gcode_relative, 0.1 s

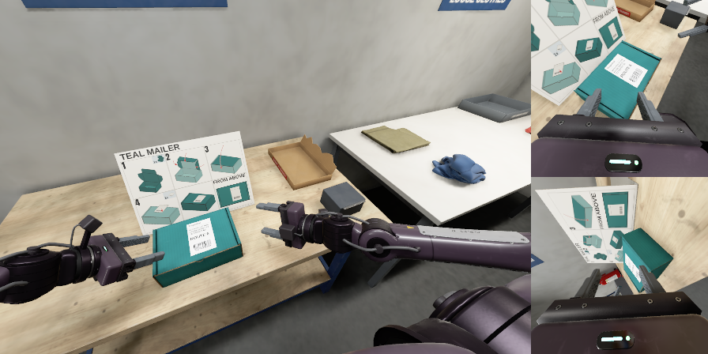R 459 -150 169, 72 60 -35, -42 -2 -91, 70. L 487 152 156, 39 -66 -64, -86 -50 0, 65. Base. Head -21 41. Camera 133 -30 633, 70 -27 -66, -36 -93 0

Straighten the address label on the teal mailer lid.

T2 G91 G1 X0.5 Y9.9 Z3.3 A0.0 B0.0 C0.0 S70.9
